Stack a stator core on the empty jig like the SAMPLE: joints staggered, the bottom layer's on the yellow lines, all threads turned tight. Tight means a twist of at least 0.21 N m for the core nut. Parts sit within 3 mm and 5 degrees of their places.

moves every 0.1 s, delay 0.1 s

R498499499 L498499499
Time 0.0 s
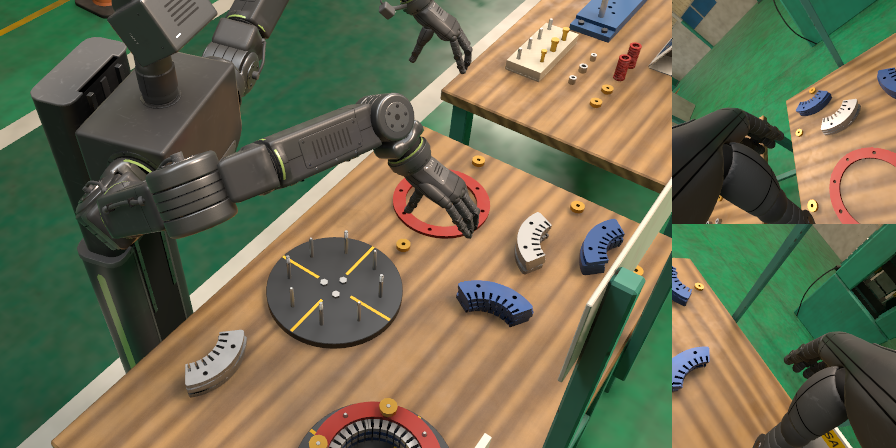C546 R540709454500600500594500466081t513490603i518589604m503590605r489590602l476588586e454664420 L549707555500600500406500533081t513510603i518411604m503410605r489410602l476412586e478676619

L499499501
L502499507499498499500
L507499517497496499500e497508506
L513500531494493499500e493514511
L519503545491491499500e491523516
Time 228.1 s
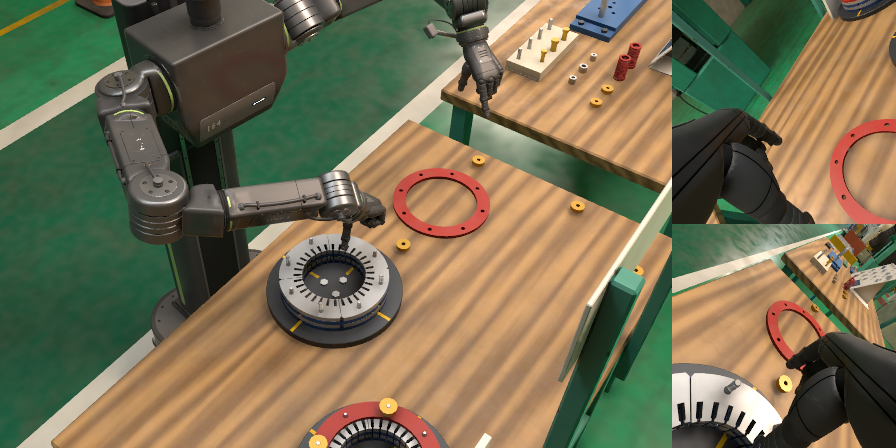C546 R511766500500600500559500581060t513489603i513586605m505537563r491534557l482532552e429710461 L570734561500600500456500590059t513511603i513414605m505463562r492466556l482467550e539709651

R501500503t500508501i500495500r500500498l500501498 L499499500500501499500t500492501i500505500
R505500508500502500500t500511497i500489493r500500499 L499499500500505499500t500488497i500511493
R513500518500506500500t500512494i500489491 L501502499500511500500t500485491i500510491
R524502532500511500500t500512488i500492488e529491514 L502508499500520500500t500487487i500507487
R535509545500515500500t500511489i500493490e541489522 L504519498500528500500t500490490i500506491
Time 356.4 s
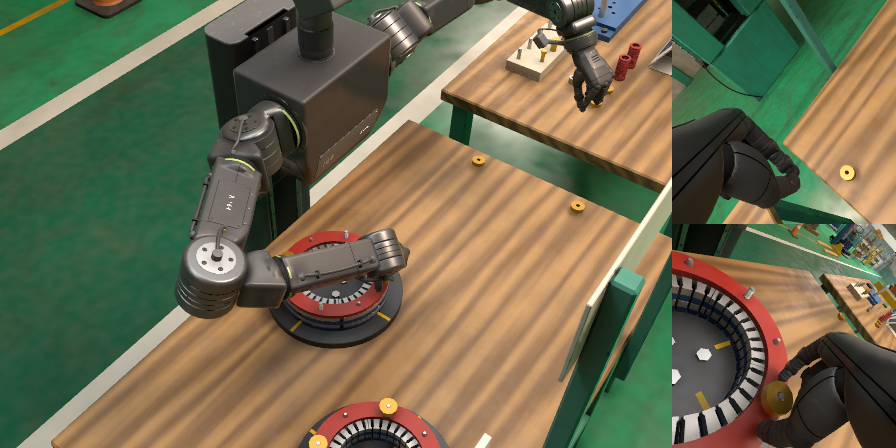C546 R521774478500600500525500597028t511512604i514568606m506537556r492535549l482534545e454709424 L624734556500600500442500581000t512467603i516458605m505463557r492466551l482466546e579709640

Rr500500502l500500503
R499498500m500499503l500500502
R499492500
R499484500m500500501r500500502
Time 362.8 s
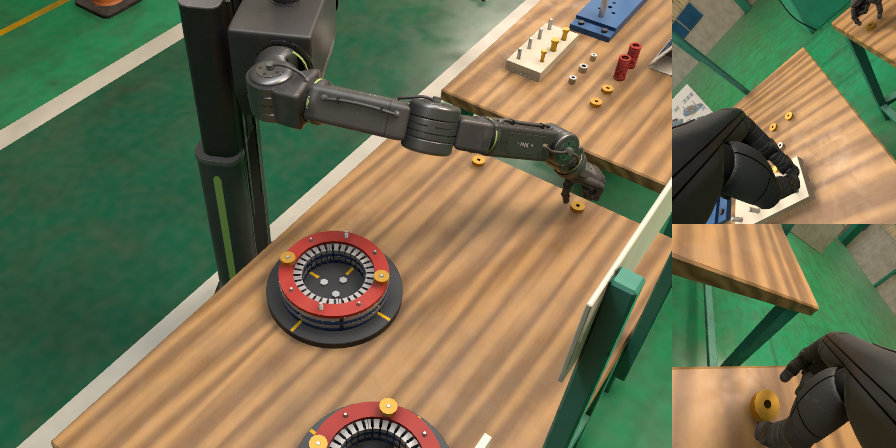C546 R631784540500600500599500517029t513511604i513567606m505537562r492534555l483533550e541712513 L589734663500600500411500546000t512467603i516459605m505463557r492466551l482466546e509709718

hold
hold
hold
hold
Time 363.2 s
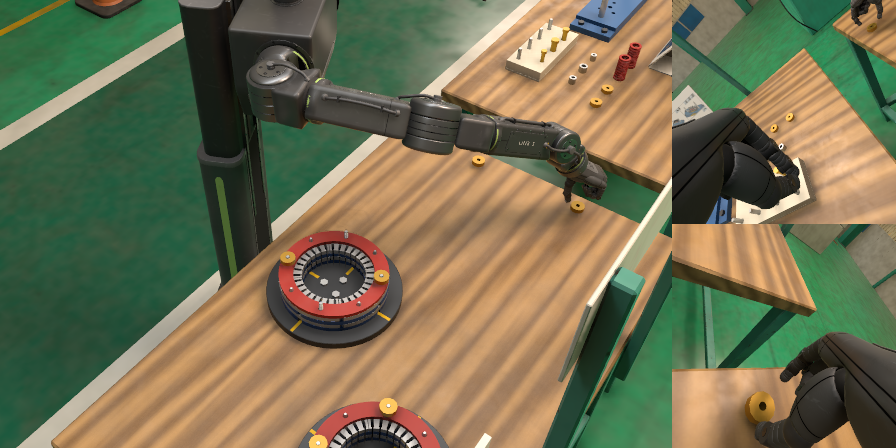C546 R631783540501600500599499517029t513511604i513567606m505537562r492534555l483533550e542712513 L588734664500600499411501546000t512467603i516458605m505463557r492466551l482466546e510709718

hold
Lt500497499
hold
hold
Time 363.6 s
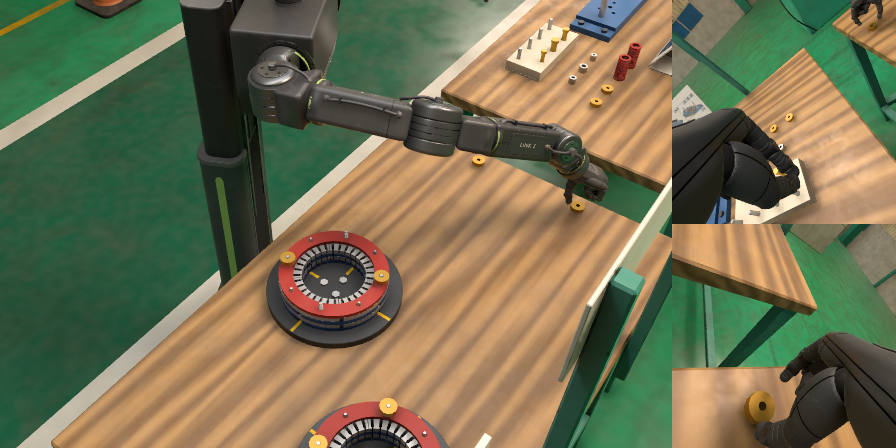C546 R632783540500600500599500517029t513511604i513567606m505537562r492534555l483533550e542713513 L589734664500600500411500546000t512467603i516458605m505463557r492466551l482466546e510709718

hold
hold
R499500499
R499500499500499500500
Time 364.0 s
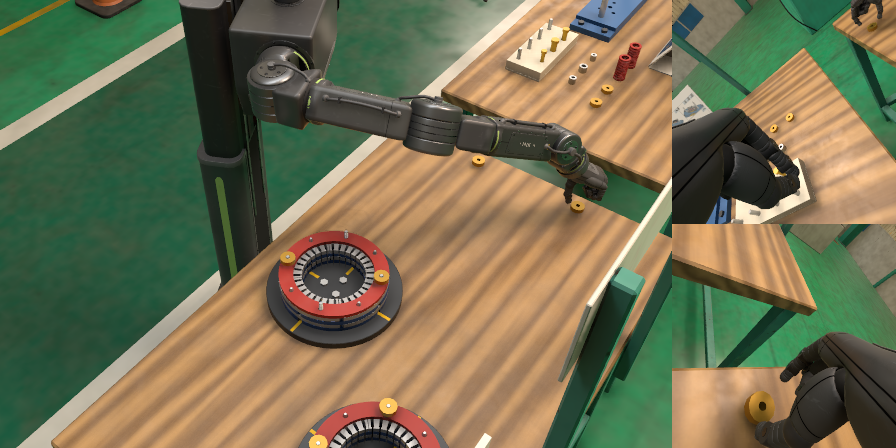C546 R631783540500600500599500517029t513511604i513567606m505537562r492534555l483533550e542713513 L589734664500600500411500546000t512467603i516458605m505463557r492466551l482466546e510709718

hold
hold
R499499499
hold
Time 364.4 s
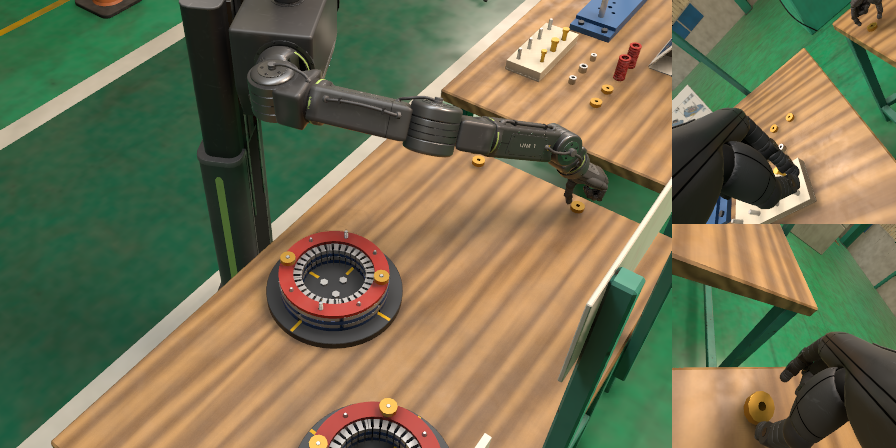C546 R632783540500600500598500518029t513511604i513567606m505537562r492534555l483533550e542713513 L589734664500600500411500546000t512467603i516458605m505463557r492466551l482466546e510709718

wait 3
Li500499499
Lt501496499
R497499499
hold
hold
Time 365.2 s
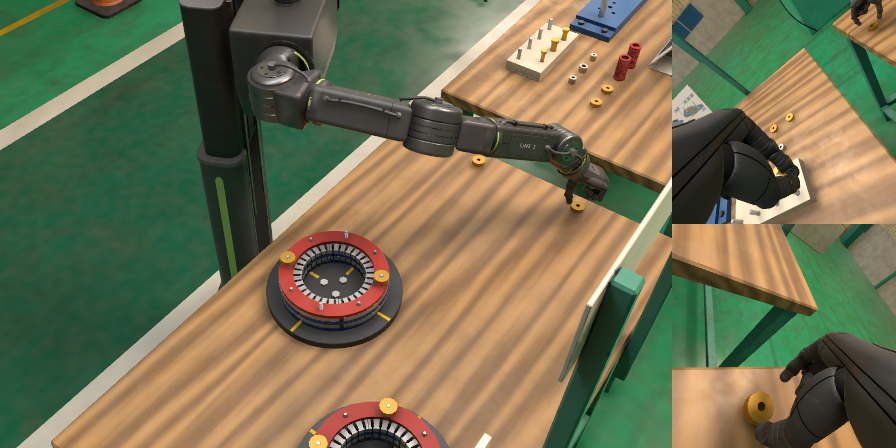C546 R632783540500600500598500518029t513511604i513567606m505537562r492534555l483533550e542713513 L589734664500600500411500546000t512467603i516458605m505463557r492466551l482466546e510709718

hold
R497502500
R496505501
R496511501
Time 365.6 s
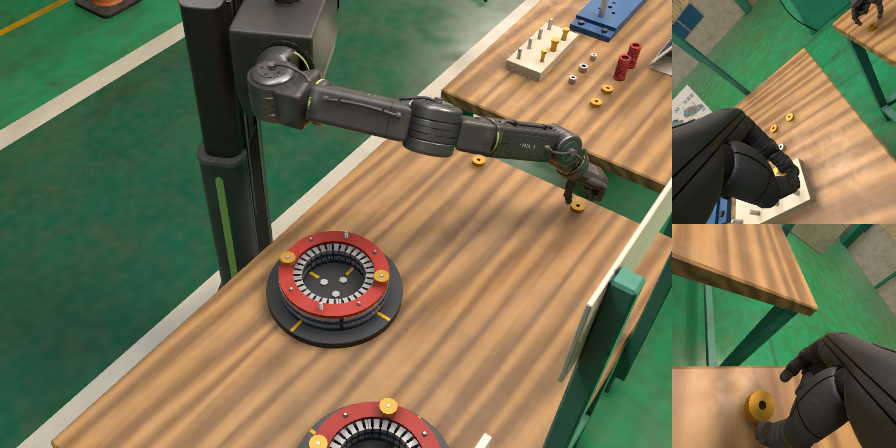C546 R631784540500600500598500518029t513511604i513567606m505537562r492534555l483533550e542713513 L589734664500600500411500546000t512467603i516458605m505463557r492466551l482466546e510709718

R497514501
R497514500
R498512500
hold
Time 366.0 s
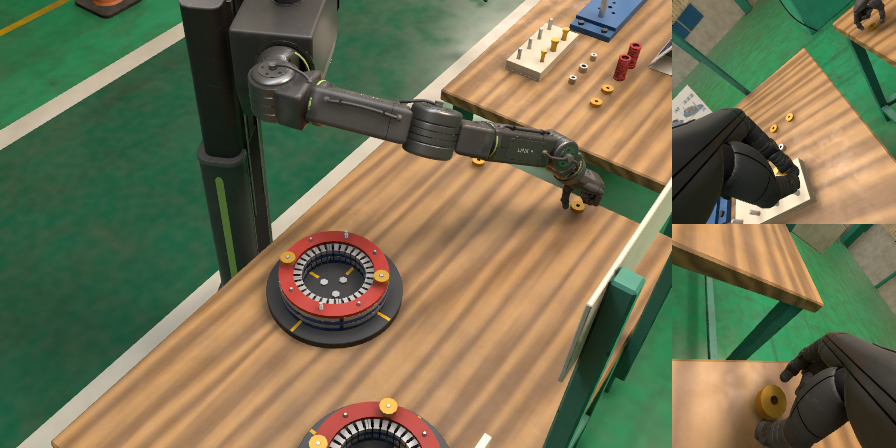C546 R631788540500600500598500518029t513511604i513567606m505537562r492534555l483533550e542715513 L589734664500600500411500546000t512467603i516458605m505463557r492466551l482466546e510709718

R498503500
Lt500497499
hold
hold
Rt500503500i499498499
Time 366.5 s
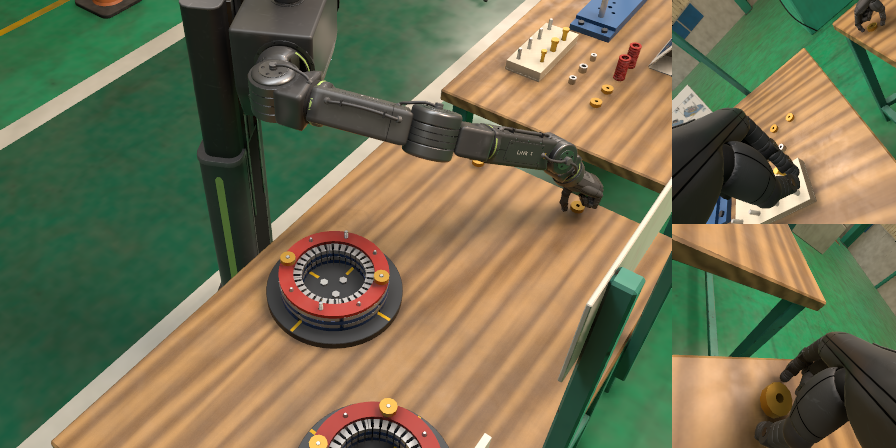C546 R631790540500600500598500518029t513511604i513567606m505537562r492534555l483533550e542716514 L589734664500600500411500546000t512467603i516458605m505463557r492466551l482466546e510709718

Rt500505500i499495499
Rt500505500i500495500
Rt500504500i500495500
Rt500504500i500496500
Rt500504500i500495500
Rt500504500i500496500
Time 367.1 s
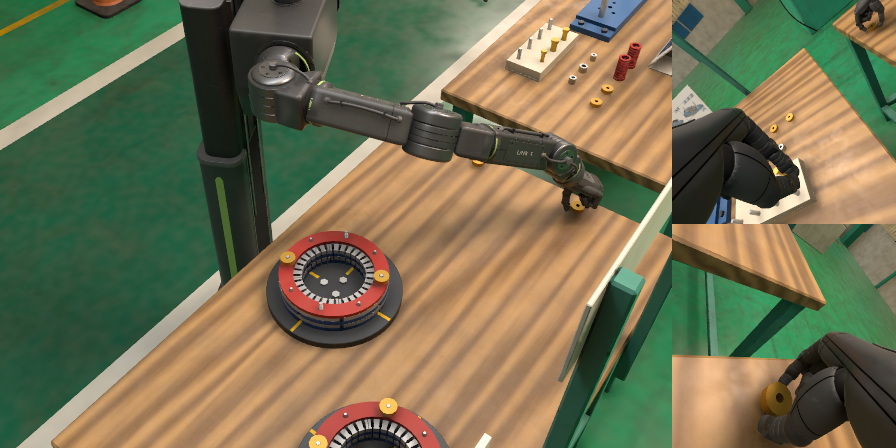C546 R631790540500600500598500518019t513517604i513561605m505537562r492534555l483533550e542716514 L589734664500600500411500546000t512467603i516458605m505463557r492466551l482466546e510709718

Rt500504500i500496500
Rt500504500i500501500
Rt500505499i501494499
Rt501511497i502487497m500500497r500500498l500500498
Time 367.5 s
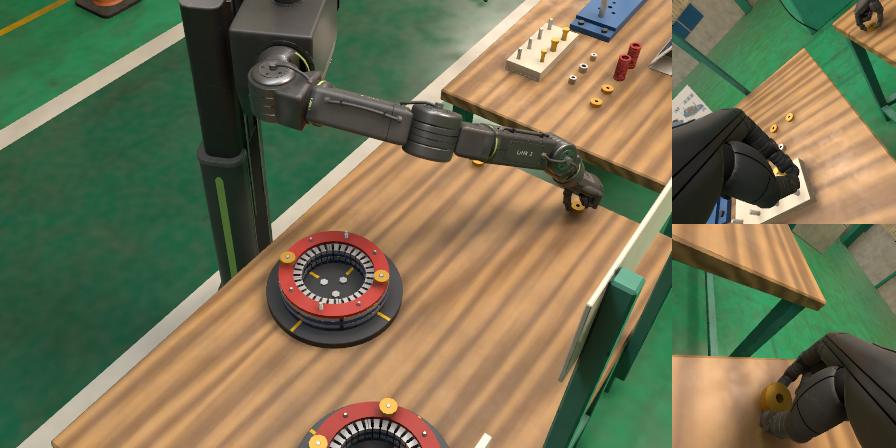C546 R631789540500600500598500518015t513521605i513559605m505537562r492534555l483533550e542716514 L589734664500600500411500546000t512467603i516458605m505463557r492466551l482466546e510709718

Rt501516495i502481494
Rm500500497r500500497l500500498
R498494499t502517495i503482494m500500497l500500498 Li500500499
R498487499i503483495r500500498
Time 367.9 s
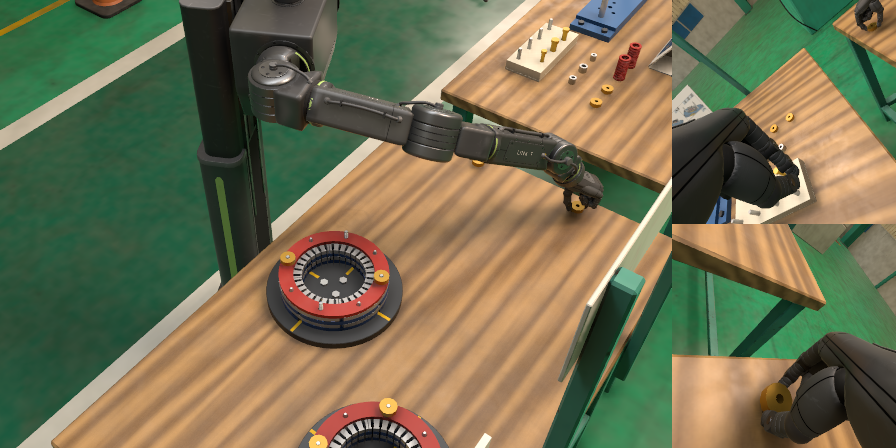C546 R631790540500600500598500518013t512521604i512556605m505537559r492533553l482533548e542717514 L589734664500600500411500546000t512467603i516458605m505463557r492466551l482466546e510709718

R498476499m500500497r500500498l501500498
R498469500
R499469499m500500498r500500498l500500498
R498475500m500500498r500500498 Li500499500
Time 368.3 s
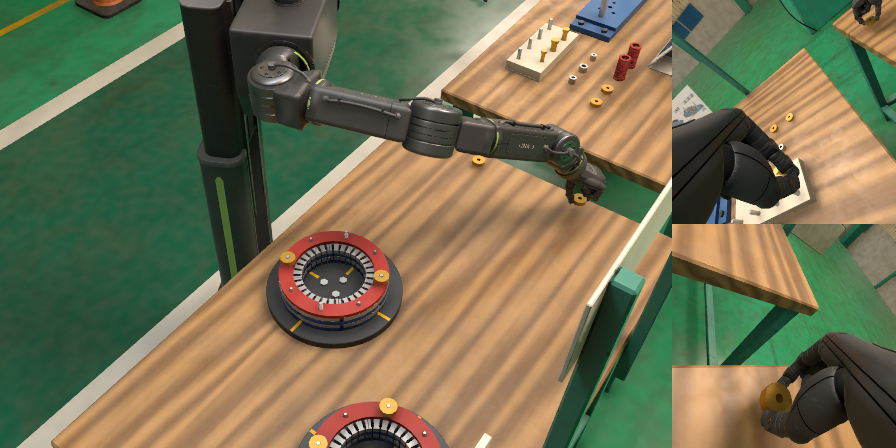C546 R631783540500600500598500518013t513521604i513557605m505537556r492533551l483533545e542713512 L589734664500600500411500546000t511467603i516459605m505463557r492466551l482466546e510709718

R498485500
Re501493503
R499496499m500501499r500501499l500501499
R499498499
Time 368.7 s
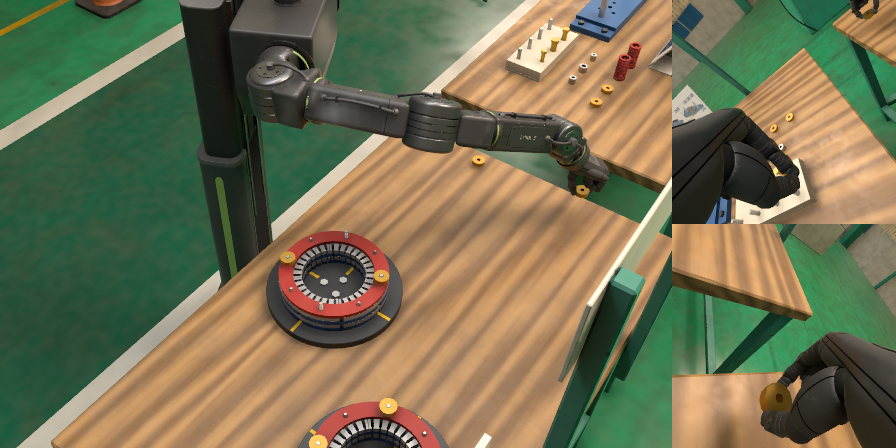C546 R631778540500600500598500518013t513521604i513557605m505537554r492533549l482533544e541709511 L589734664500600500411500546000t511467603i516459605m505463557r492466551l482466546e510709718

hold
hold
Rm500500499r499501499l500501499
B499501496
B497506486
